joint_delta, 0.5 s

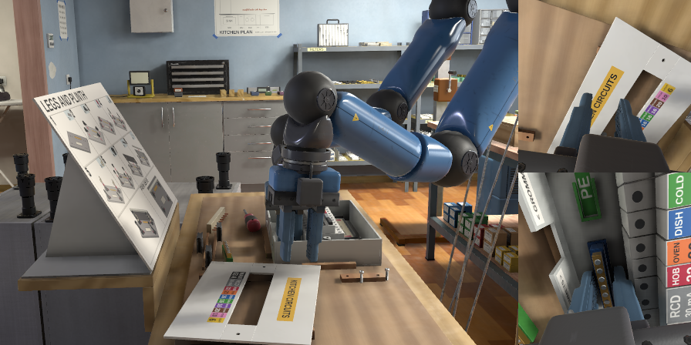R joints -40 44 49 -1 -93 131, 538 171 33, 1 -1 -100, -100 0 -1, 22. L joints 30 34 85 0 -114 66, 554 492 126, 8 4 -100, 99 11 8, 29. Torso joints 706. Base. Camera 646 1301 414, -4 -98 -20, -100 5 -1

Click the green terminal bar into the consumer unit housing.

R502495542500463498500 L499499500500500501500 B500500500
